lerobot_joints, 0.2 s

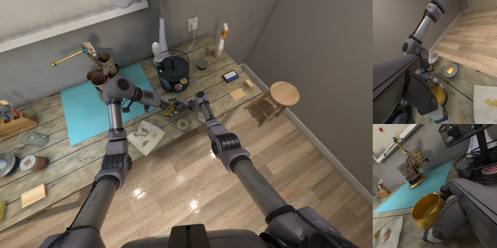R joints 45 -10 31 69 -62 -22, 600 75 41, -36 84 -41, 92 39 1, 68, tips 15 6 124, 24 88 125, 5 89 125, -11 40 65, -27 38 59. L joints 36 8 75 -134 108 102, 537 128 155, 0 0 -100, 0 100 0, 96, tips 15 9 124, 26 -102 125, 5 -102 125, -11 -40 67, -27 -38 60. Torso joints 507. Base. Camera 216 -4 754, 36 -3 -93, -8 -100 0
{"right_j1.pos": 44.6, "right_j2.pos": -9.6, "right_j3.pos": 30.9, "right_j4.pos": 68.9, "right_j5.pos": -62.3, "right_j6.pos": -21.6, "right_grip.pos": 71, "right_thumb_x.pos": 15.2, "right_thumb_y.pos": 5.7, "right_thumb_z.pos": 124.2, "right_index_x.pos": 24.2, "right_index_y.pos": 88.1, "right_index_z.pos": 125.4, "right_middle_x.pos": 5.0, "right_middle_y.pos": 89.2, "right_middle_z.pos": 125.4, "right_ring_x.pos": -11.3, "right_ring_y.pos": 40.0, "right_ring_z.pos": 65.4, "right_little_x.pos": -27.1, "right_little_y.pos": 37.8, "right_little_z.pos": 59.3, "left_j1.pos": 35.9, "left_j2.pos": 7.5, "left_j3.pos": 74.9, "left_j4.pos": -134.1, "left_j5.pos": 107.5, "left_j6.pos": 101.6, "left_grip.pos": 100, "left_thumb_x.pos": 15.1, "left_thumb_y.pos": 8.6, "left_thumb_z.pos": 124.1, "left_index_x.pos": 25.6, "left_index_y.pos": -102.3, "left_index_z.pos": 125.2, "left_middle_x.pos": 5.0, "left_middle_y.pos": -102.0, "left_middle_z.pos": 125.3, "left_ring_x.pos": -11.3, "left_ring_y.pos": -39.9, "left_ring_z.pos": 66.5, "left_little_x.pos": -27.1, "left_little_y.pos": -37.8, "left_little_z.pos": 59.6, "t1.pos": 506.8, "forward.pos": 0.0, "left.pos": 0.0, "turn_left.pos": 0.0}

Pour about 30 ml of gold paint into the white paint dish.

{"right_j1.pos": 44.7, "right_j2.pos": -9.6, "right_j3.pos": 30.8, "right_j4.pos": 68.9, "right_j5.pos": -62.4, "right_j6.pos": -21.6, "right_grip.pos": 53, "right_thumb_x.pos": 17.2, "right_thumb_y.pos": 44.7, "right_thumb_z.pos": 117.2, "right_index_x.pos": 23.3, "right_index_y.pos": 69.1, "right_index_z.pos": 124.4, "right_middle_x.pos": 5.0, "right_middle_y.pos": 70.2, "right_middle_z.pos": 122.4, "right_ring_x.pos": -11.3, "right_ring_y.pos": 40.0, "right_ring_z.pos": 62.4, "right_little_x.pos": -27.1, "right_little_y.pos": 37.8, "right_little_z.pos": 56.3, "left_j1.pos": 35.9, "left_j2.pos": 7.5, "left_j3.pos": 74.8, "left_j4.pos": -134.1, "left_j5.pos": 107.5, "left_j6.pos": 101.6, "left_grip.pos": 100, "left_thumb_x.pos": 15.2, "left_thumb_y.pos": 8.8, "left_thumb_z.pos": 124.4, "left_index_x.pos": 25.7, "left_index_y.pos": -102.4, "left_index_z.pos": 125.1, "left_middle_x.pos": 5.0, "left_middle_y.pos": -101.5, "left_middle_z.pos": 125.8, "left_ring_x.pos": -11.3, "left_ring_y.pos": -39.6, "left_ring_z.pos": 66.5, "left_little_x.pos": -26.9, "left_little_y.pos": -38.1, "left_little_z.pos": 58.8, "t1.pos": 506.8, "forward.pos": 0.1, "left.pos": 0.0, "turn_left.pos": 0.0}
